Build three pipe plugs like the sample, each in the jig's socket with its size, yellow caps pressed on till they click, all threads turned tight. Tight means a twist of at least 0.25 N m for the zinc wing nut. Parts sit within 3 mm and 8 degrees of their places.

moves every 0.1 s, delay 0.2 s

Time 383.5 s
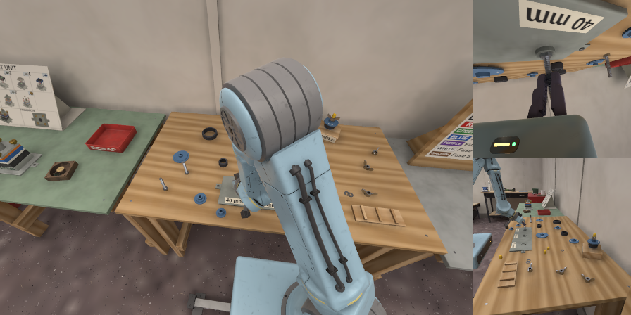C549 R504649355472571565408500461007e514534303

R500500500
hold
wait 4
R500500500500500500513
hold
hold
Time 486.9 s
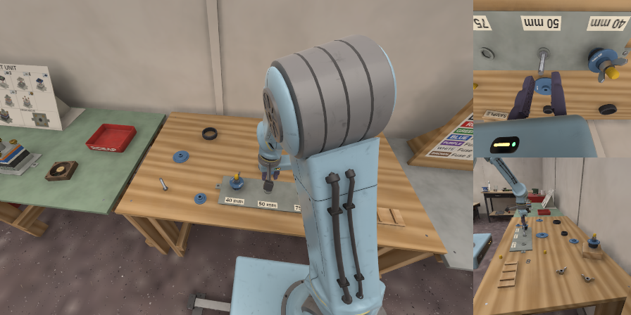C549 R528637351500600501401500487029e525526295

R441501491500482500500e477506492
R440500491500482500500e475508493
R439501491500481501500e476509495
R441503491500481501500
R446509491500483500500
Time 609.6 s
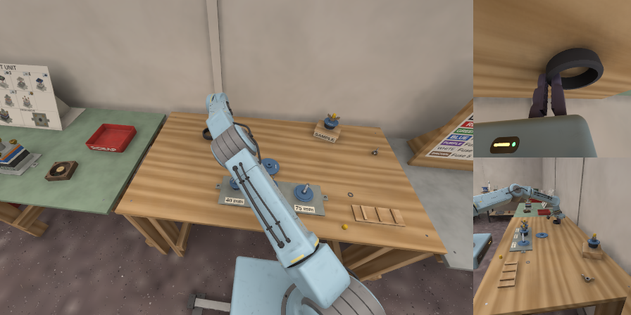C549 R480658434487595528409500458006e503591342

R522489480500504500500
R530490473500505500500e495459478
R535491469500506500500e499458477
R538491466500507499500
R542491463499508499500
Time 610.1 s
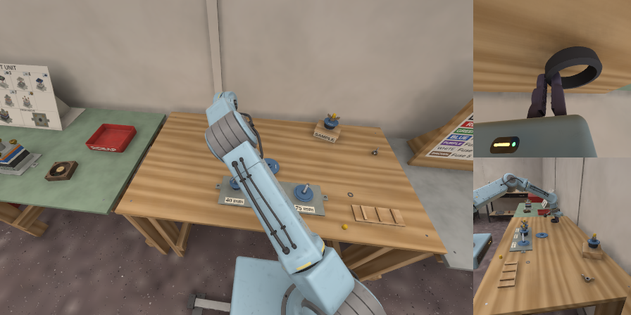C549 R491651425488595529407500464008e502576335

R545490460499508499500
R547490459500509500500
R547489459500509500500
R548490459499508499500e519468479
R547490460499508499500e519471480
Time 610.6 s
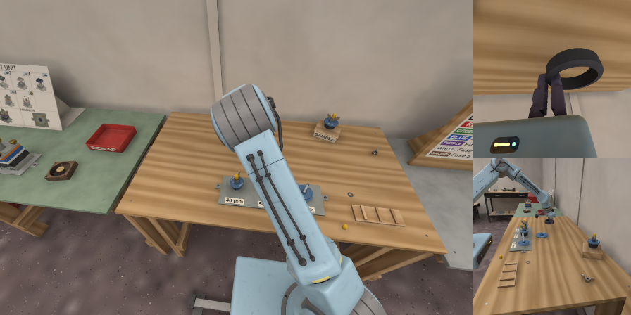C549 R514646404493595531402500479006e508553323

R546490461500509500500e523472480
R548489460500509500500e526473480
R548490460499508500500e527475479
R547490460499508500500
R547490461500509500500
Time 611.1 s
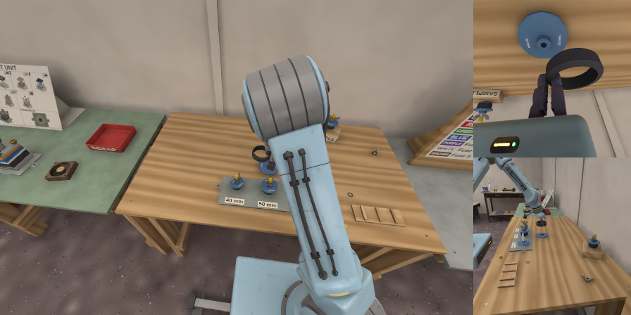C549 R543640379498595531400500496006e524534309

R547489460500509499500
R544490462500508499500
R540492466500507500500
R532494474499506500500
R521496483499504500500
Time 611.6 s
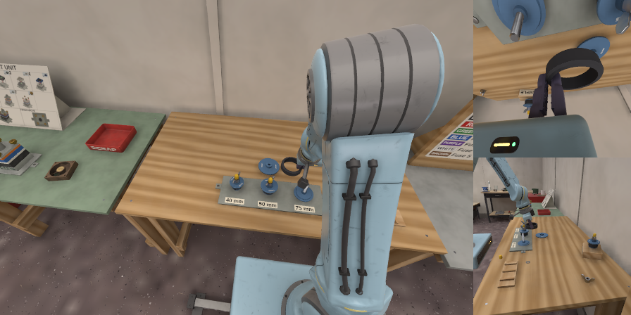C549 R564635360503595531401500510006e537525299

R509498492
R504499498
hold
hold
R503501494
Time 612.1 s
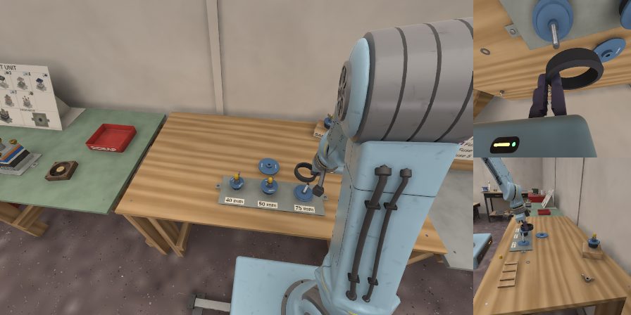C549 R572634354505595530401500515006e543522294

R506503487
R507505484
R506508486
R504514491
R502519497e512505515
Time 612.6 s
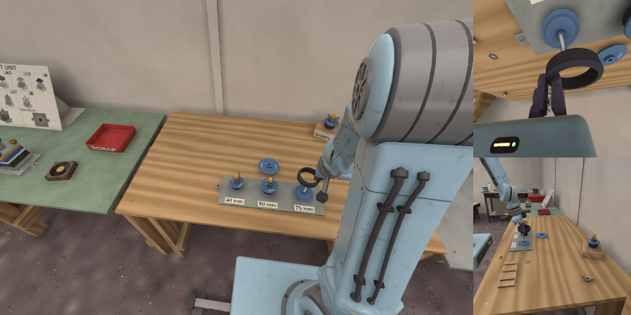C549 R575636348504595530401500515006e547521293

R500520500e513507518
R500518500e512507517
R500517499e506508518
R500519500e497511522
R500518500e492512523
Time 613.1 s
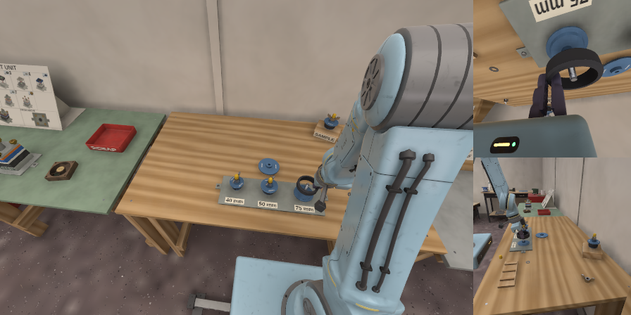C549 R575645347504595530401500515006e553523300

R500515500e490511520
R500511500e491509515
R500507500e494506510
R500504500e496504506
Re498502502
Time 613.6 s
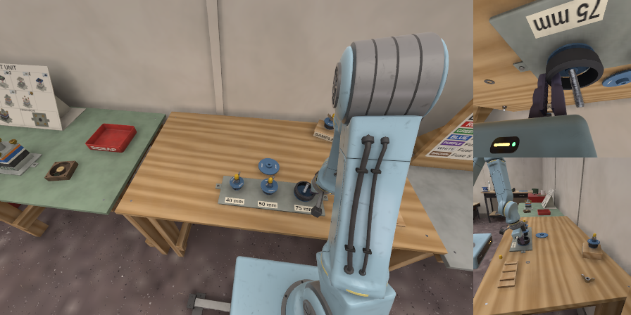C549 R575654347504595530401500515006e549529310

R500500500
hold
hold
R500500500501500500511
hold
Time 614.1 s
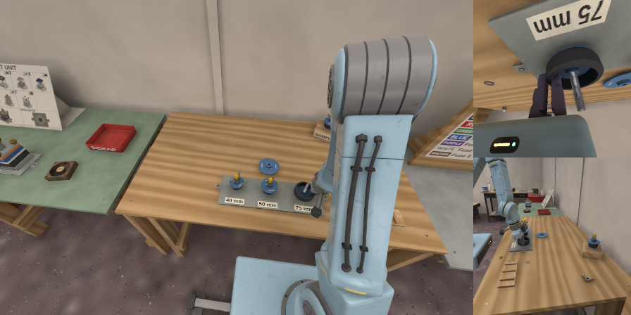C549 R575654347504595530401500515006e548530312

hold
hold
R499498500
R498492500499500500500
R497487500
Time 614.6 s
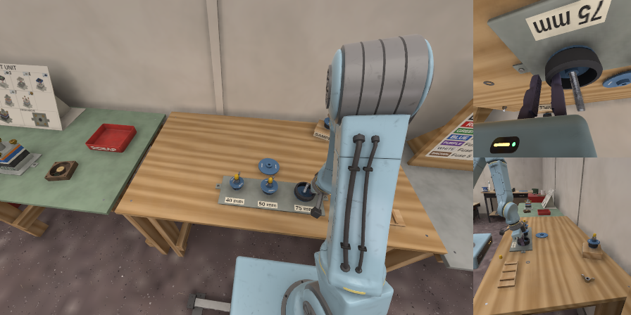C549 R575654347504595531401500515018e548530312

R499484500
R499484500
R500483501
R500484501
R499483502500500500519
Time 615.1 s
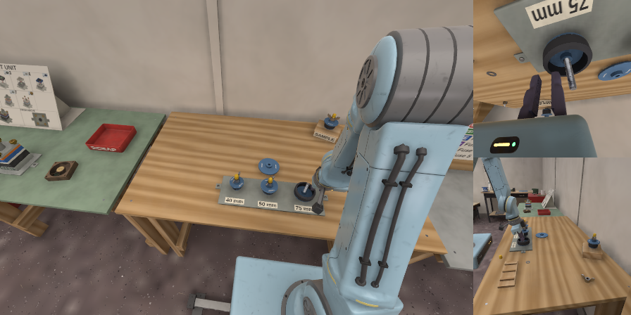C549 R574647347504595530401500515018e553525303

R497481503
R496480504499500500500
R495480504e487495485
R485487513496501501500e481501497
R472499526493502502500
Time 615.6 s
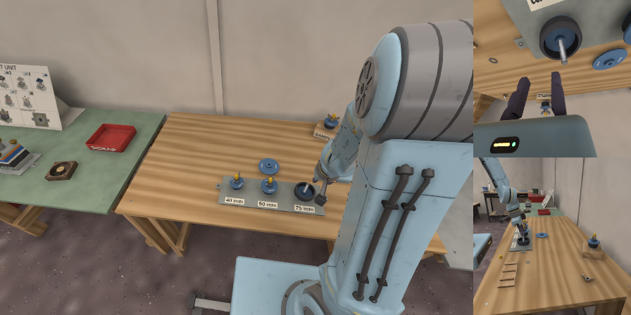C549 R573636348505595530401500515037e548521294

R461511537491503501500
R458516539490503501500
R457518539490503502500
R458519540490503503500
R459518538491502502500
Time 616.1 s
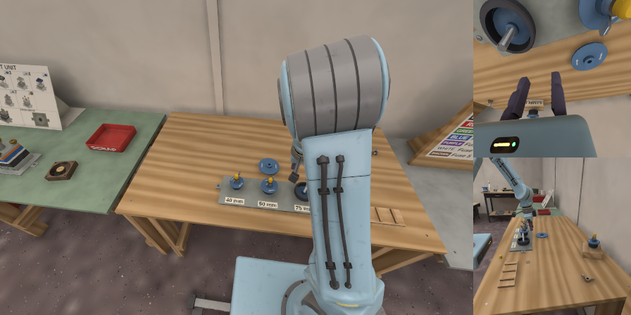C549 R553639367503599514402500520037e526532307

R461518536492502502500e472536531
R471518527494502502500
R486518513497501501500
R496512504499500501500
R499505502
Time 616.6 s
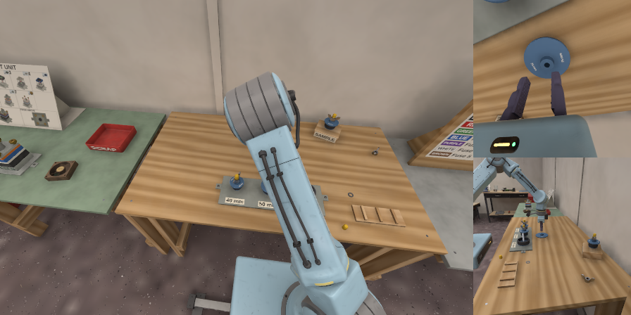C549 R536649382501600500403501523037e514548322

hold
hold
R500506498
R500512497
R500514498
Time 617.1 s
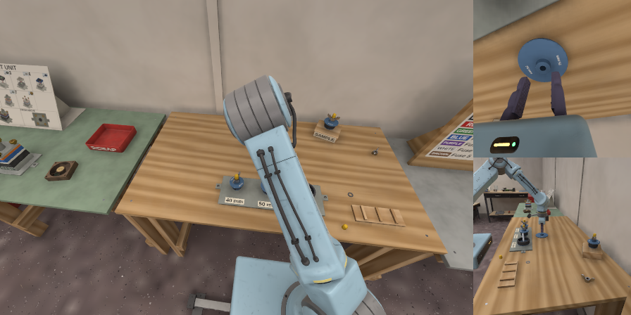C549 R536651383500600500403500523037e514549323

R500512499
R500509500
R500506500
R502503500
R503500499
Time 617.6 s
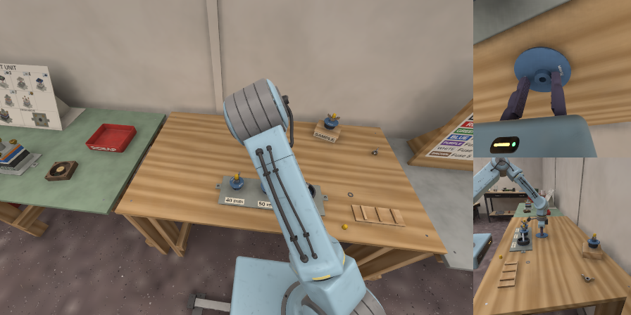C549 R536657382500600500403500523037e514552325

hold
hold
R500500500500500500463
hold
hold
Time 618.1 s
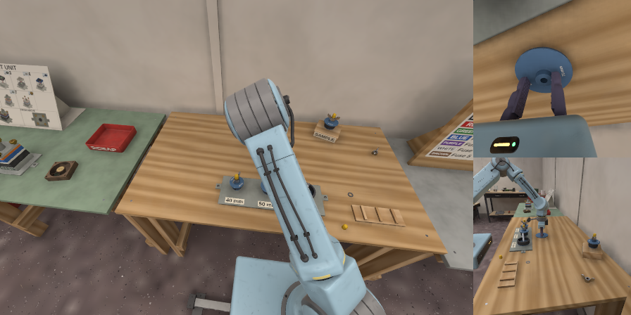C549 R537658382500600500403500523036e514552326

hold
hold
hold
hold
hold
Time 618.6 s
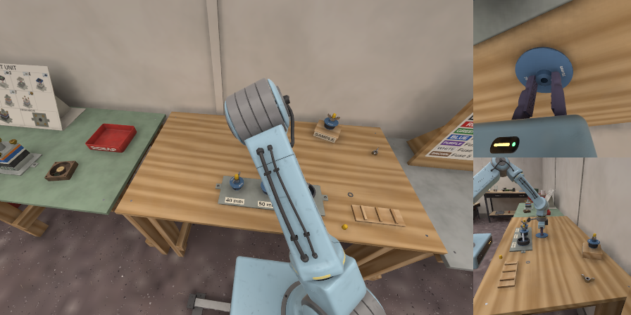C549 R537658382500600500403500523023e514552326

R501493500
R503485498
R512477488500499500500
R523473477500497500500
R532470470500497500500e518470476
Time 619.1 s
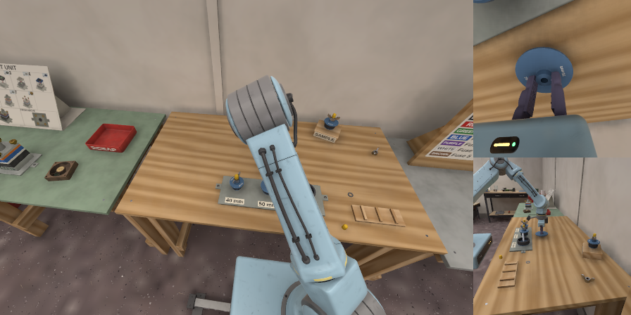C549 R538653381500600500403500523023e515550324

R534470468500497500500
R533472468499496500500
R531475470499496499500
R523481478
R514488487500499500500
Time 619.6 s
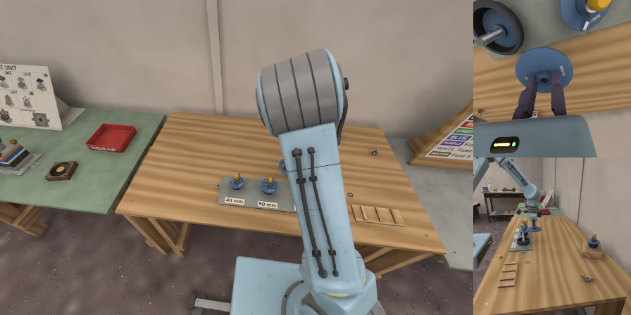C549 R555638365500600500401500517023e525534311

R507495494
hold
hold
hold
R502500495
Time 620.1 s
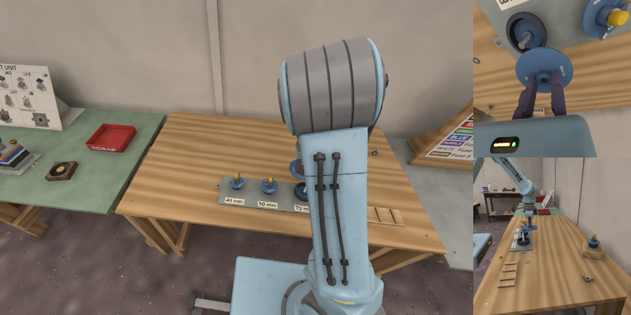C549 R560634359500600500401500515023e531529305

R504500489
R507500481
R509501476
R509504479
R507506485
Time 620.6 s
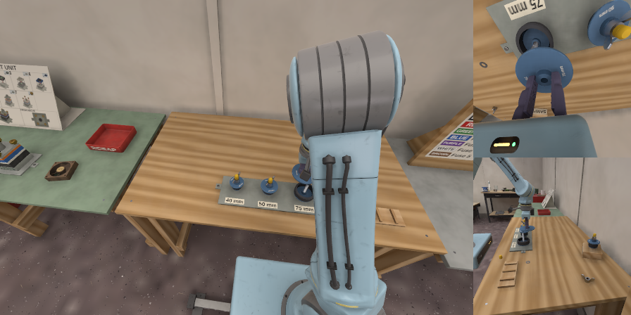C549 R562634353500600500401500515023e532527302

R503507493
R501507497
R500508500
R500509500
R500509500
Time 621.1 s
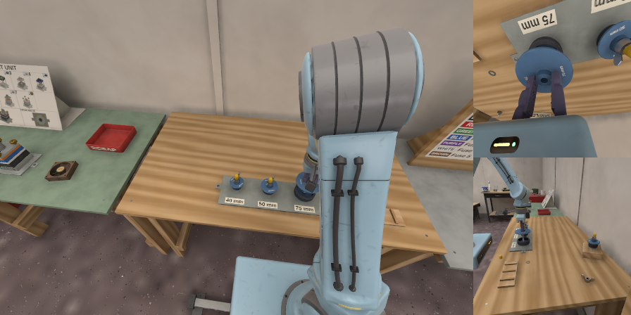C549 R565638348500600500401500515023e535526302

R500510500
R500510500
R500509500
R500509499e497506508
R500510500
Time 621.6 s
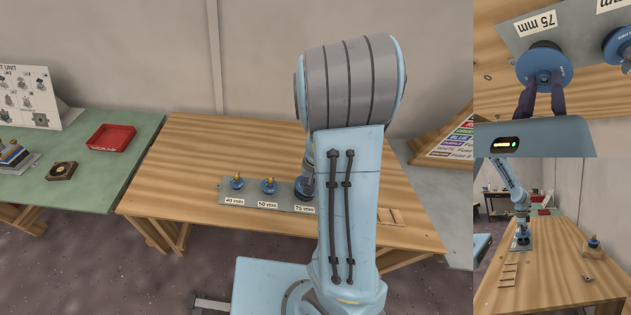C549 R565643348500600500401500515023e535528305

R500510500
R500509500
R500507500
R500504500
R500502500
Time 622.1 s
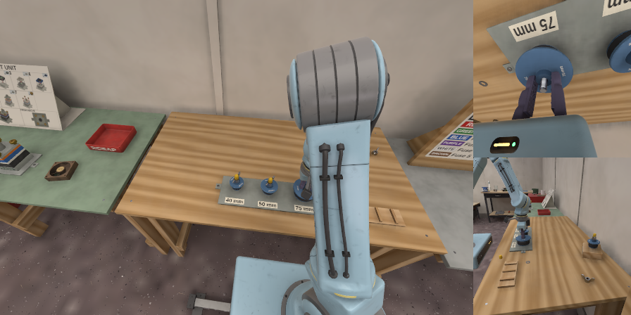C549 R565648348500600500401500515023e535531310

hold
hold
hold
R500500500500500500512
hold
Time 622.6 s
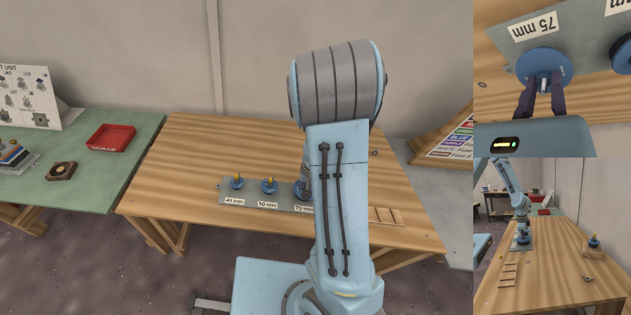C549 R565649348500600500401500515023e535531311

hold
hold
R500499500
R498495500
R497488500
R499476501
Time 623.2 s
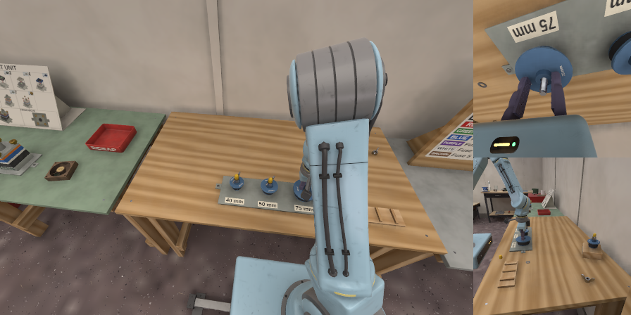C549 R565648348500600500401500515035e534531310

R505469501500501500496
R522479501500505500500
R539495502500510500500
R551510503499514500500
R554518502500515500500e522517534
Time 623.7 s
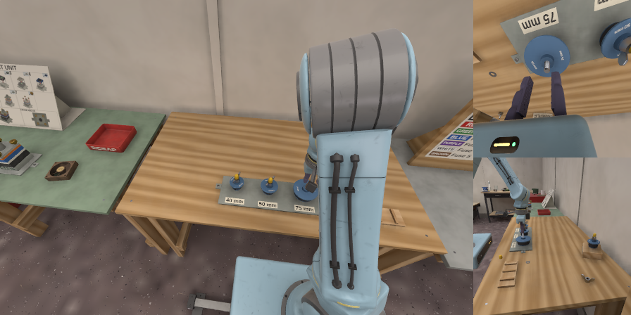C549 R571637348500600501402500521031e538527305

R556521503500515500500
R554520503500514500500
R551520502500514500500
R544520502500512500500
R528518501501507499500
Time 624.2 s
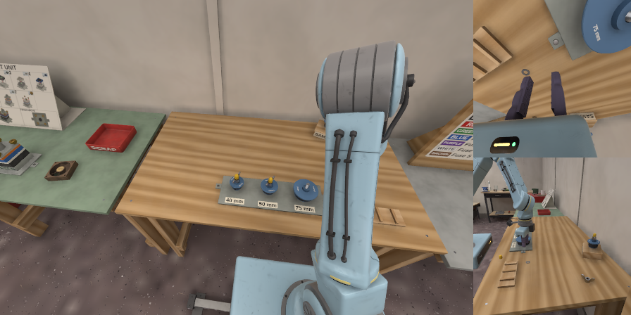C549 R600647350500600500411500546031e554538323

R513516500501503499500
R503509500
hold
hold
hold
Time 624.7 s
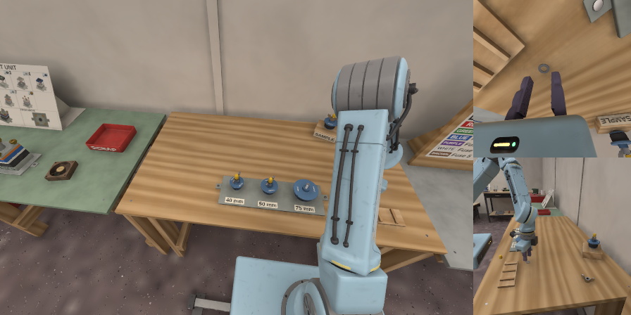C549 R611655350500600500416500554031e561543328

R500507499
R500514499
R500514499
R500511499499501500500e501508508
R502506499e500506506
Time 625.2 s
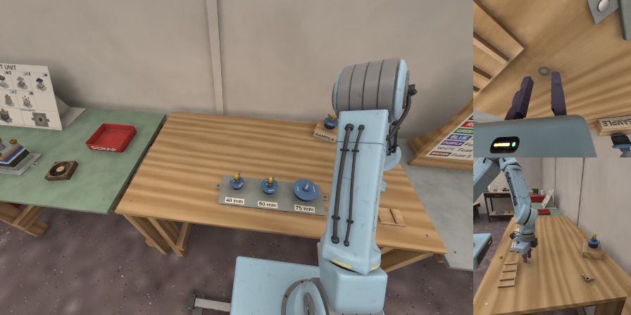C549 R610659350500600500416500554031e562545330

R502502500500500500500e501502502
R502501499501500500468
hold
hold
hold
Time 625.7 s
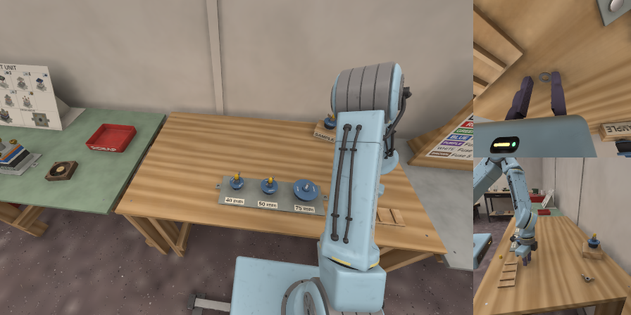C549 R611661349500600500416500555029e563546331

R500500500
hold
hold
hold
R500493500
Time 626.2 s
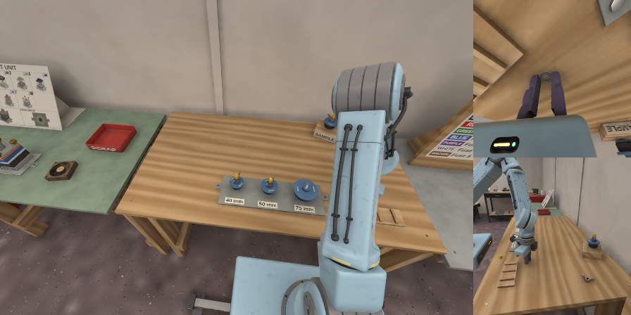C549 R611661349500600500416500555018e563546331

R496485500500499500500
R482478500500495500500
R466474500500490500500
R455472499499487500500
R451473499499486500500e464478470
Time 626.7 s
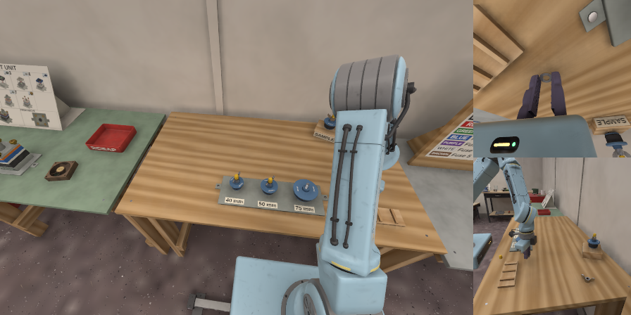C549 R606653349500600501414500550018e559542327

R449473500500485500500e466479466
R448473499500485500500e471480464
R451474499500486501500e476482464
R457479499499488501500e483487469
R471493500499492500500e490494484
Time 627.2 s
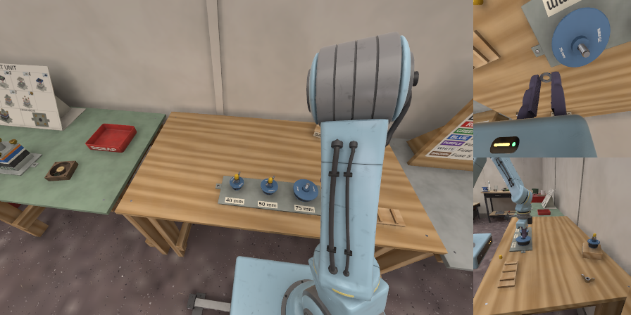C549 R576637349500600500403500523018e538528305

R485504500500495500500e495500498
R495506501
R499503500
hold
hold
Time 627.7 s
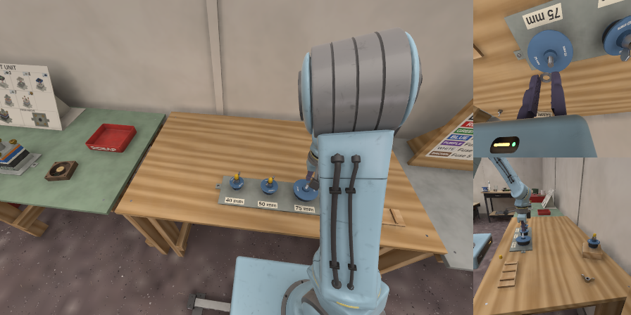C549 R568636349500600500401500515018e535526302

hold
R499501499
R497503498
R496504498
R497504498
R498505499
R498505499
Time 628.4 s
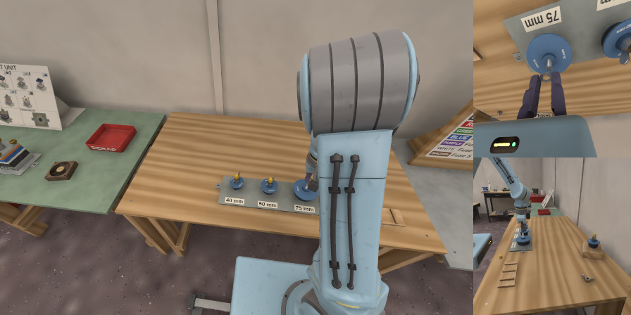C549 R567637348500600500401500515018e535527302

R498505499
R499504499
R500504499
R500503500
R499503500
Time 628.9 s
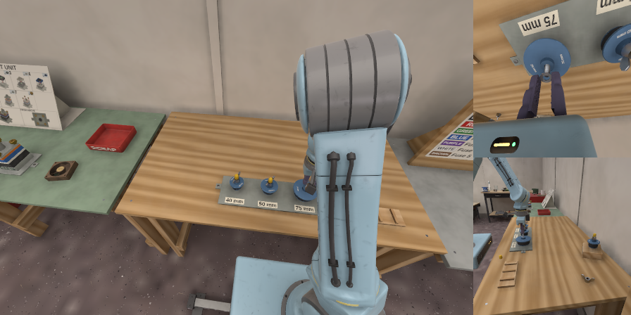C549 R566640348500600500401500515018e535527304

R499503500
R500503500
R501504500
R500505500
R500505500
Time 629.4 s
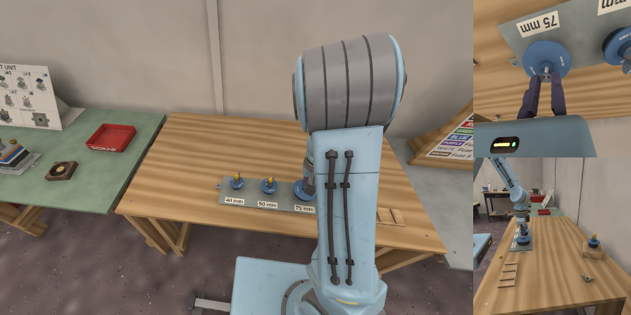C549 R565642348500600500401500515018e535528305

R500505500
R500505500
R500506500
R500506500
R500505500
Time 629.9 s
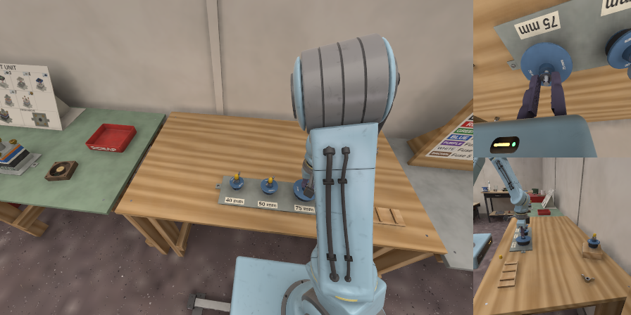C549 R566645348500600500401500515018e535530308

R500503500
hold
hold
R500500500500500500512
hold
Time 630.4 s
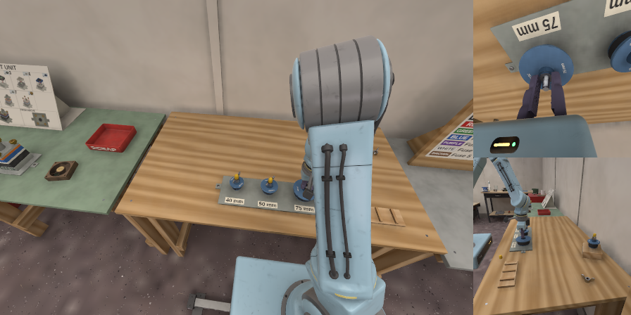C549 R566647348500600500401500515018e535530309

hold
hold
hold
R499496500
R498490500
